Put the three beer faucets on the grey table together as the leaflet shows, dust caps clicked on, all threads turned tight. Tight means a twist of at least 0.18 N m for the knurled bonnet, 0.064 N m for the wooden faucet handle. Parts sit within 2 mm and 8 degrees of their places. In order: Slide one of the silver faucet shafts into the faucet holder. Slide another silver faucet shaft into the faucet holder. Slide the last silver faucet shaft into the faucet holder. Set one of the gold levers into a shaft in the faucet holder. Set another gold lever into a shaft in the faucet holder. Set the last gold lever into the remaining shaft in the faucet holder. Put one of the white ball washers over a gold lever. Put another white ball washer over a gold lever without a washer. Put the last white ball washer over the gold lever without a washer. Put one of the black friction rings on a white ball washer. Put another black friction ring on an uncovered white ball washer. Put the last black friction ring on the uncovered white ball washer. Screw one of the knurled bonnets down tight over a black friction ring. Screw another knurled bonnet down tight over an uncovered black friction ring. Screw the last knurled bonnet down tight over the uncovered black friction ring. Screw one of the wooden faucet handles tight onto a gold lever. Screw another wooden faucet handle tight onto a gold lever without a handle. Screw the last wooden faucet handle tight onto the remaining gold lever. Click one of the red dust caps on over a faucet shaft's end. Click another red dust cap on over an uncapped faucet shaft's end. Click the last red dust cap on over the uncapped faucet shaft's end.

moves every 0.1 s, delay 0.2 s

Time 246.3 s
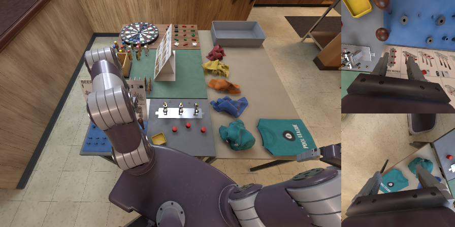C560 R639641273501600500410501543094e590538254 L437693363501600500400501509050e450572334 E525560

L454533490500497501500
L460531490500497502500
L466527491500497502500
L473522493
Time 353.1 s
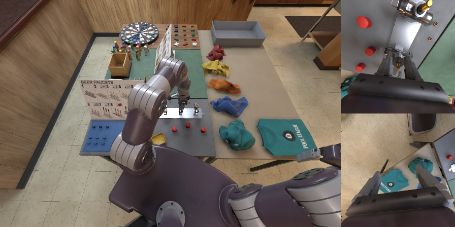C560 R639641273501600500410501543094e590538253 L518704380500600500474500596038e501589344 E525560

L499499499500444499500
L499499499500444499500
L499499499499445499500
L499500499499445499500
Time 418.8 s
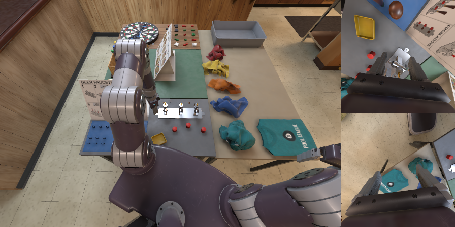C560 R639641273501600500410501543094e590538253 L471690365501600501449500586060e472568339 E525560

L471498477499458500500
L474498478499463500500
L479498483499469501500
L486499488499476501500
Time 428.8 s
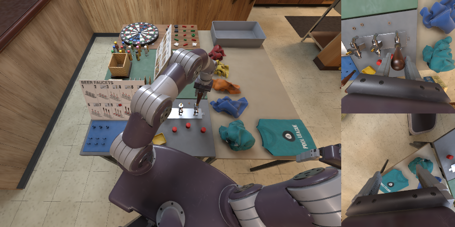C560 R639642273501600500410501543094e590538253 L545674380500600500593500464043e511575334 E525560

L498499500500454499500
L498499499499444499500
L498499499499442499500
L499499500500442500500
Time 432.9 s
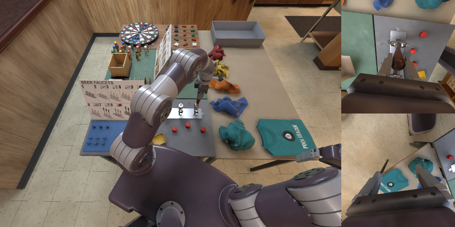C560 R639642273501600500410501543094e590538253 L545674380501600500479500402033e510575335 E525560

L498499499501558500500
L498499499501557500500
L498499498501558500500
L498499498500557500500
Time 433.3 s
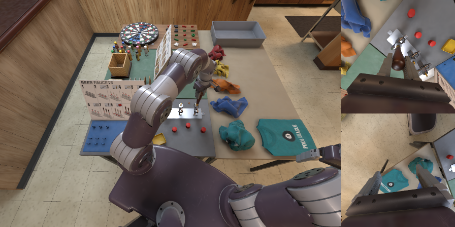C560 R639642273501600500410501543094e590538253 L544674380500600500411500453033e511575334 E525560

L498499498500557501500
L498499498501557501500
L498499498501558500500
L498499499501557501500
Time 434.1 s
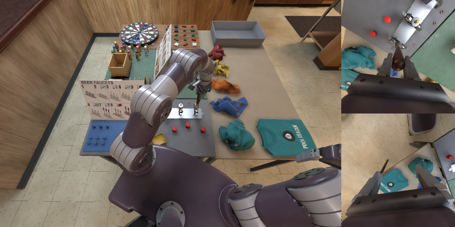C560 R639642273501600500410501543094e590538253 L545674380501600500482501598033e510575335 E525560

L498499499502557500500
L498499499502557500500
L498499499501558500500
L498499499501558500500
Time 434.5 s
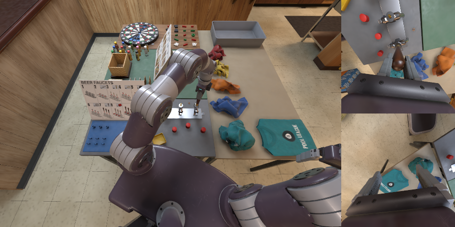C560 R638642273501600500410501543094e590538253 L545674379500600499554500584033e510575335 E525560

L498499499501557500500
L498499499501555500500
L498499499501547500500
L498499499501535500510
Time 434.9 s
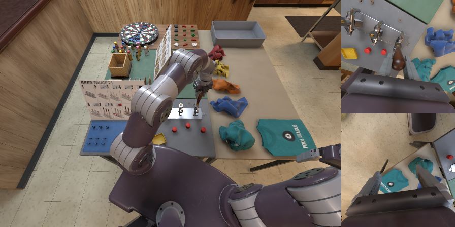C560 R638642273501600500410501543094e590538253 L545674380500600500599500512033e511575335 E525560

L498499499500519500509
L499499499500503500500
L499499499500477499500
L499499500500454499500
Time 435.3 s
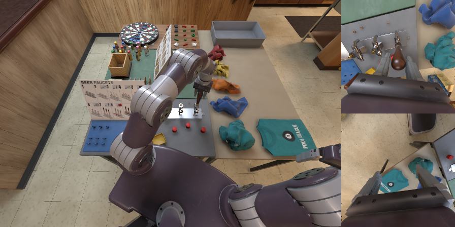C560 R639642273501600500410501543094e590538254 L545674380500600500591500459043e511575335 E525560

L498499500499444499500
L498499499499442499500
L498499499499443500500
L499499499499443500500
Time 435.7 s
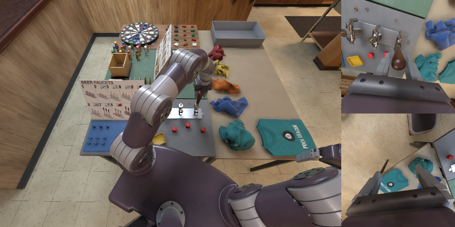C560 R639642273501600500410501543094e590538254 L545674380501600500599499516042e511575335 E525560

L499499500500442500500
L499499500500443500500
L499499499499443499500
L498499499499442499500
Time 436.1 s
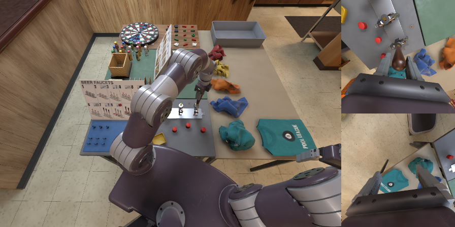C560 R639642273501600500410501543094e590538254 L545674380500600500551500586042e511575335 E525560

L498499499500442499500
L498500499500443500500
L499500499499443499500
L499499500499443499500
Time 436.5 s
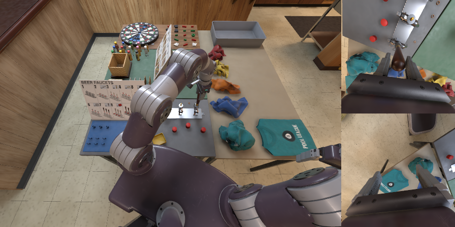C560 R639642273501600500410501543094e590538254 L545674380501600500466500594042e511575335 E525560

L498499500499442499500
L498499499499443499500
L499499499500443499500
L499499499500442500500
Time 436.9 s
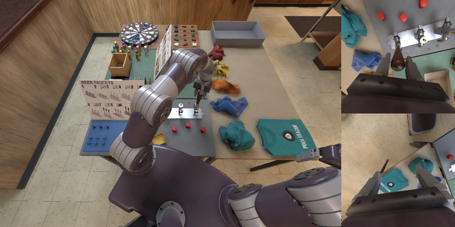C560 R639642273501600500410501543094e590538254 L545674380500600500406500534042e511575335 E525560

L498499499499444499500
L498499500499443499500
L499499500500442499500
L499499499500442499500
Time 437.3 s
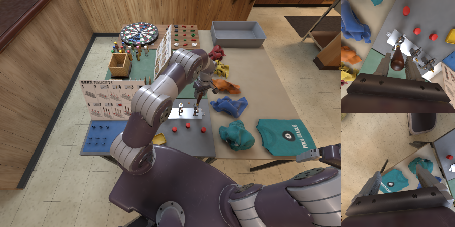C560 R639642273501600500410501543094e590538254 L545674380500600500413500450042e511575335 E525560

L499499499499443499500
L498499499499445500500
L498499500500453500500
L499499500500465499487
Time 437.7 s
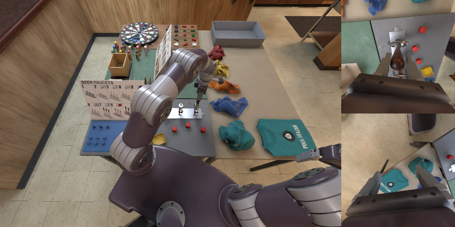C560 R639642273501600500410501543094e590538254 L545674380501600500483500402042e511575335 E525560

L499499499500482499500
L498499499500494500500
hold
hold
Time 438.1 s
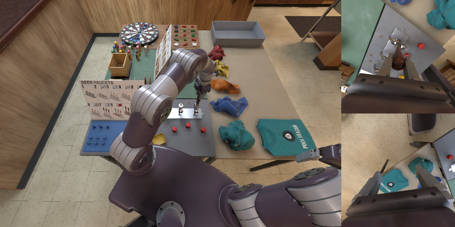C560 R639642273501600500410501543094e590538254 L545674380501600500535500406033e511575335 E525560

L498499499501500500495
hold
hold
L499500499500525501500
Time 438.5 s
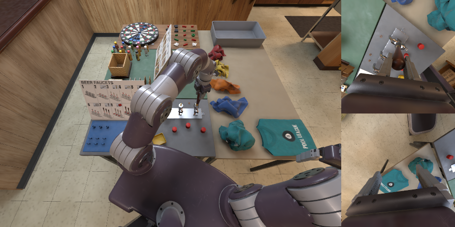C560 R639642273501600500410501543094e590538253 L544674380501600500536500407033e511575335 E525560

L499500499501549501500
L498500499501556500500
L498500499501557500500
L499500499501558500500
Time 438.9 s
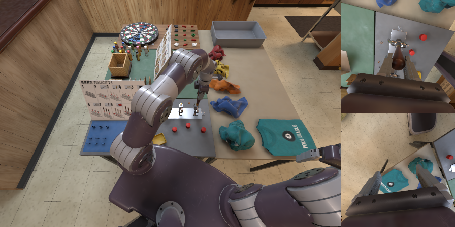C560 R639642273501600500410501543094e590538253 L545674380500600500490500400033e511575335 E525560

L499499499501557500500
L498499498501558500500
L498499498501557500500
L499499498501558501500
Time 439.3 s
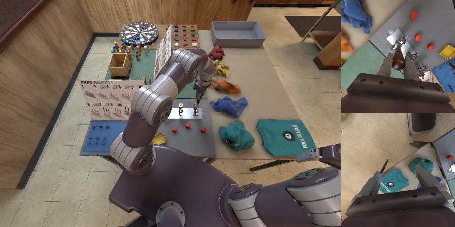C560 R639642273501600500410501543094e590538253 L545674380501600500417500444033e511575335 E525560

L498499498501558501500
L498499498500557500500
L498499498500557501500
L498499498501557501500
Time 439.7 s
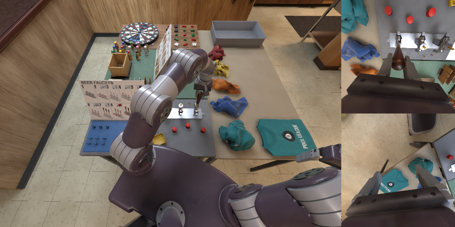C560 R638642273501600500410501543094e590538253 L545674380501600500404501528033e511575334 E525560

L497499498501557501500
L497499498501558501500
L497499499501558501500
L497499499501557501500
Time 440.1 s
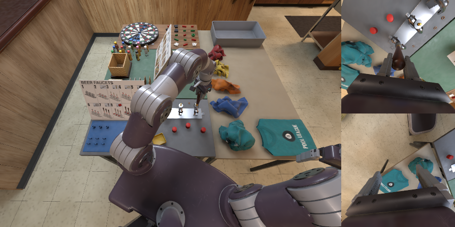C560 R638642273501600500410501543094e590538253 L545674379501600500460501592033e510575334 E525560

L497499499502558501500
L497499499502557500500
L498499499501557500500
L498499499501557500500
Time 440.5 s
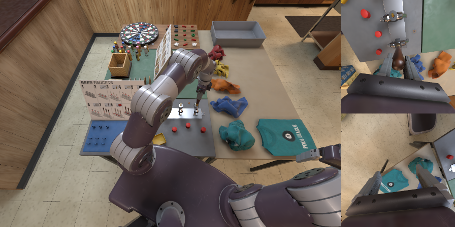C560 R638642273501600500410501543094e590538253 L544674379500600500546500589033e510575335 E525560

L498499499501558500500
L498499499501557500500
L498499499501556500500
L498499499501546500500
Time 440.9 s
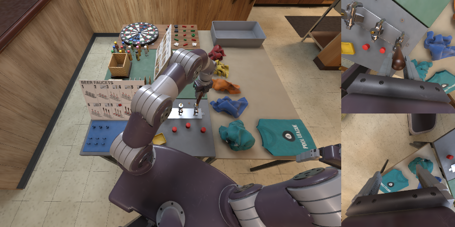C560 R638642273501600500410501543094e590538253 L545674379500600499598500522033e511575335 E525560

L498499499501535500510
L498499499500519500509
L498499500500503499500
L499499500500476499500
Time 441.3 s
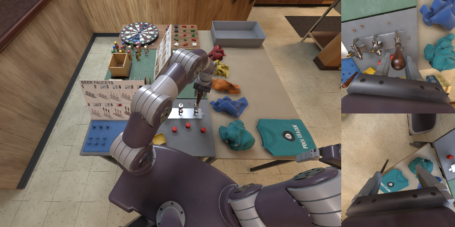C560 R639642273501600500410501543094e590538253 L544674379500600500592500460043e511575335 E525560

L499499500500453499500
L499499500500444500500
L499499499499443500500
L499499499499442499500
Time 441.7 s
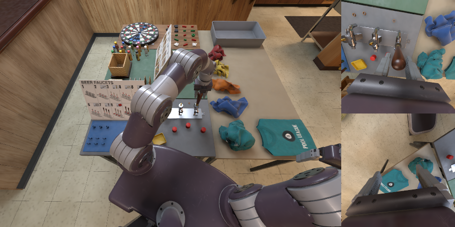C560 R639642273501600500410501543094e590538254 L545674380501600500600499504042e511575335 E525560

L498499500500443499500
L498499499500443500500
L499499499499442500500
L499499499499443499500
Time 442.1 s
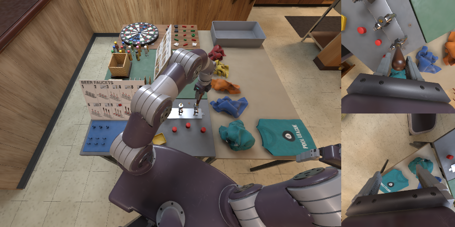C560 R639642273501600500410501543094e590538254 L545674380501600500561499580042e511575335 E525560

L498500500500443499500
L498499500500443499500
L499499499499442499500
L499499499499443499500
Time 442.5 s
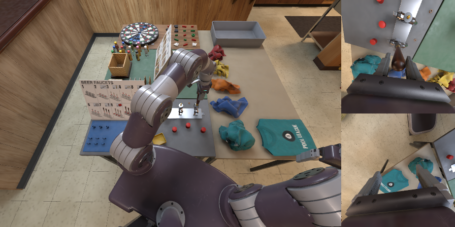C560 R639642273501600500410501543094e590538254 L545674380501600500477500597042e511575335 E525560

L498499499499444500500
L498499499499443500500
L499500500500443499500
L499499500500443499500
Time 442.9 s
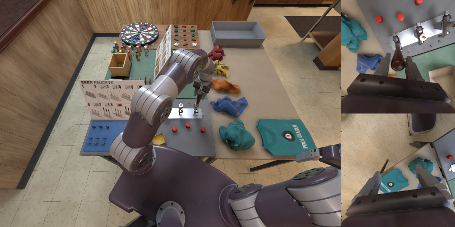C560 R639642273501600500410501543094e590538254 L545674380500600500411500545042e511575335 E525560

L498499499499443499500
L498499499499442499500
L499499499500443499500
L499499500500443499500
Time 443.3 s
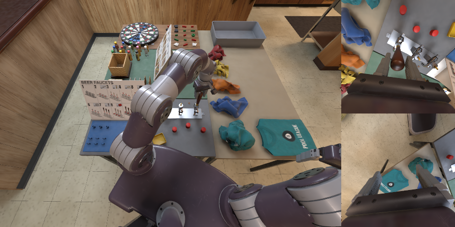C560 R639642273501600500410501543094e590538254 L545674380500600500408500460042e511575335 E525560

L499499499499443499500
L498499499499442499500
L498499500500445500500
L498499500500453500500
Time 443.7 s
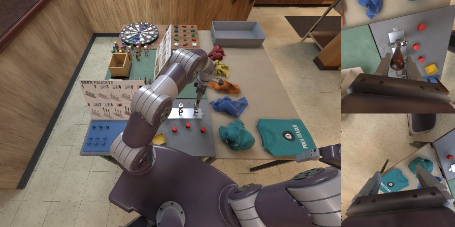C560 R639642273501600500410501543094e590538254 L545674380501600500472500404042e511575335 E525560

L499499499500465500487
L499499499500481500500
hold
hold
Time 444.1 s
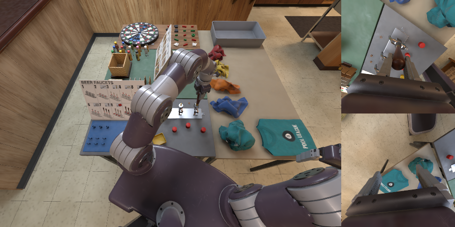C560 R639642273501600500410501543094e590538254 L545674380500600500534500406033e511575335 E525560

hold
hold
L499500499500522500500
L499500499501544500500
L499500499501551500500
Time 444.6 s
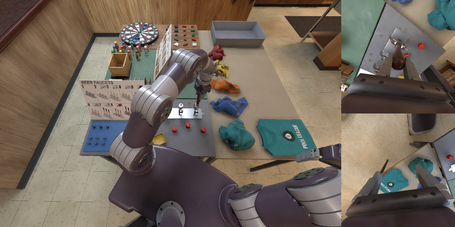C560 R639642273501600500410501543094e590538253 L545674380500600500532500405033e511575335 E525560

L499500499500550500500
L499500499500551500500
L499500498501552500500
L499500498501551500500
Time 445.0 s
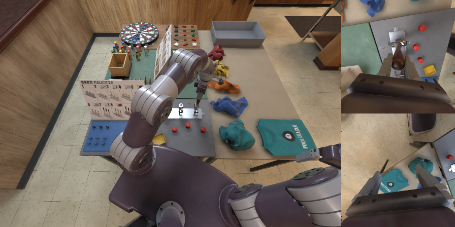C560 R639642273501600500410501543094e590538253 L545674380501600500457500410033e511575335 E525560

L499500498501551501500
L498500498501552501500
L498500498500551500500
L498500498500551501500
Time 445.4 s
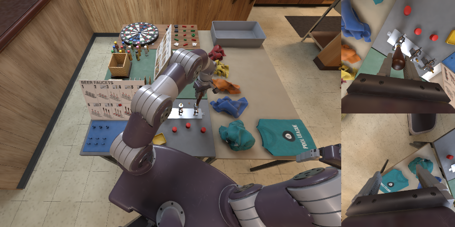C560 R639642273501600500410501543094e590538253 L545674380500600501406500467033e511575334 E525560

L498500498500551501500
L498500497500552501500
L497500498500552501500
L497500498501551501500
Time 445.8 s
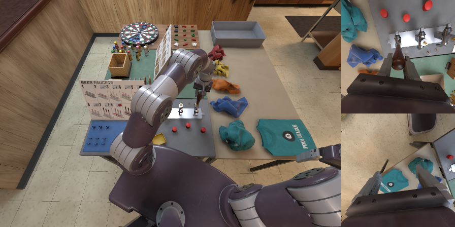C560 R639642273501600500410501543094e590538253 L545674380501600500410501543033e511575335 E525560

L497500498501551501500
L497499498501551501500
L497499498501551501500
L497499499501552501500
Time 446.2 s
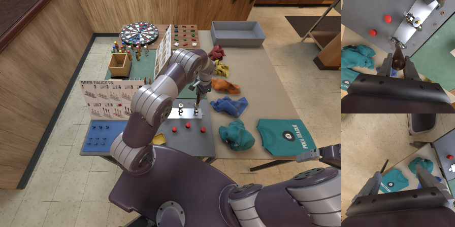C560 R638642273501600500410501543094e590538253 L545674380501600500466501594033e510575335 E525560

L497499499501550501500
L497499499501542500500
L497499499501534500500
L497499499501530500500
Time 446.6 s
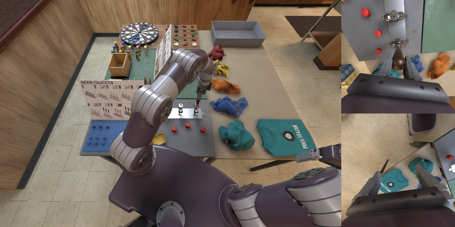C560 R638642273501600500410501543094e590538253 L545674379500600499541500591033e511575335 E525560

L497500499501530500500
L498500499501529500500
L498500499501529500500
L498500500501530500500
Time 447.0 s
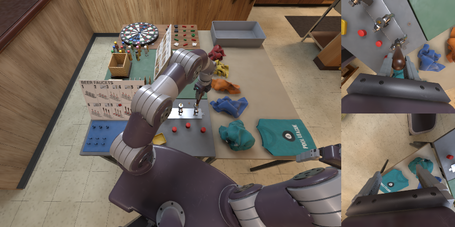C560 R638642273501600500410501543094e590538253 L545675379500600500578500563033e511575335 E525560

L498500500500529500500
L498500499500521500500
L499499499500497500500
hold
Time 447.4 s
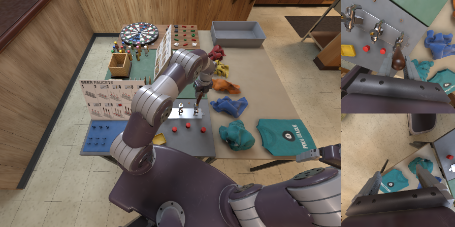C560 R639642273501600500410501543094e590538254 L545675380500600500597500526033e511576335 E525560

hold
hold
hold
L498499500500506500500
L498499500500514500500
